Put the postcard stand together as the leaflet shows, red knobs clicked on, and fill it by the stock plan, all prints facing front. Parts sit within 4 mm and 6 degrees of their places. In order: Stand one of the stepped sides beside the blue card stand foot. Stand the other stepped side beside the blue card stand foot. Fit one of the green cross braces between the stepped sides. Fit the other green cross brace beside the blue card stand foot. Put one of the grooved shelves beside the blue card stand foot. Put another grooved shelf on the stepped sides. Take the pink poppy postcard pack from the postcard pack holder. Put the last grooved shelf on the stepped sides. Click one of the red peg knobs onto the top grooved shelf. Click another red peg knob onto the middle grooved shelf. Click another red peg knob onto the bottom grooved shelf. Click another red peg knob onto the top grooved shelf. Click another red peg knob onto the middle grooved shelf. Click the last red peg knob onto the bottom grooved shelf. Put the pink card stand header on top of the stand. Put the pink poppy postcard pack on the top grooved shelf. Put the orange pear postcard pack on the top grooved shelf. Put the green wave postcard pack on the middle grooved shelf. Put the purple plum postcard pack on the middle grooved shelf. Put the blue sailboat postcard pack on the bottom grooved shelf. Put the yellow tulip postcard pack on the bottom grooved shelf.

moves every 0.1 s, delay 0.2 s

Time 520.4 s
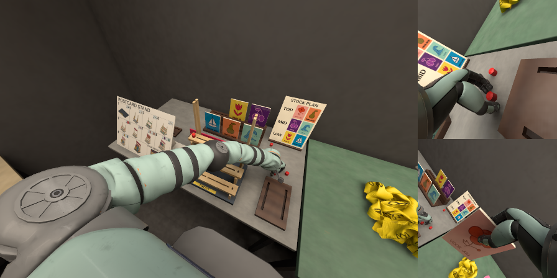C546 R625537290504599516523483596003t513531605i521546606m506547606e626525192 L583659346500600500414500448030t513482605i520440605m505439605e502577314 E528544

hold
hold
L498497499
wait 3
Lt500494500i500504500m500505500
hold
Lt500494500i500504500m500505500
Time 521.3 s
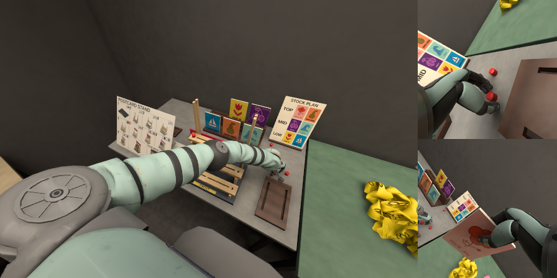C546 R625537289504599516523483596003t513531605i521546606m506547606e626525192 L583659346500600500414500448029t513482605i520440605m505439605e502577314 E528544

Lt500495500i500504500m500505500
Lt500496500i500504500m500505500
Lt500496500i500504500m500505500
Lt500495500i500504500m500505500
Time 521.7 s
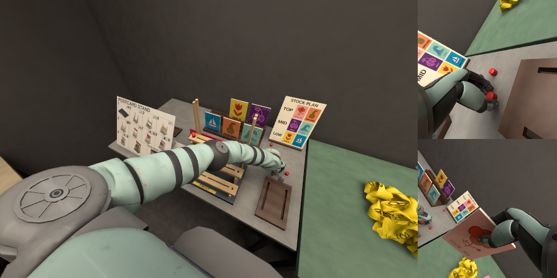C546 R625537289504599516523483596003t513531605i521546606m506547606e626525192 L583659346500600500414500448017t513475605i520445605m505446605e502577314 E528544

Lt499500500i500504500m500500499
Li500504500m500499499
Lt500497499i499500500m500502499
Lt501491498i499501499m500505499
